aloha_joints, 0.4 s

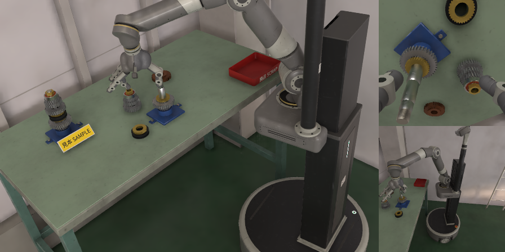R joints -36 25 4 82 -43 90 -18, 554 314 204, 14 -20 -97, 82 57 0, 100, tips 0 -63 176, 30 125 157, 0 60 178, -30 124 158. Torso joints 671. Base. Camera -527 1307 1094, 52 -59 -61, -80 -59 -11
[-0.636, 0.428, 0.063, 1.422, -0.746, 1.574, -0.309, 0.66, 0.000, -0.063, 0.176, 0.030, 0.125, 0.157, 0.000, 0.060, 0.178, -0.030, 0.124, 0.158, 0.671, 0.000, 0.000, 0.000]

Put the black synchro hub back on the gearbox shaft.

[-0.556, 0.543, 0.124, 1.382, -0.505, 1.449, -0.287, 0.66, 0.000, -0.063, 0.176, 0.030, 0.124, 0.157, 0.000, 0.060, 0.178, -0.030, 0.125, 0.157, 0.671, 0.000, 0.000, 0.000]
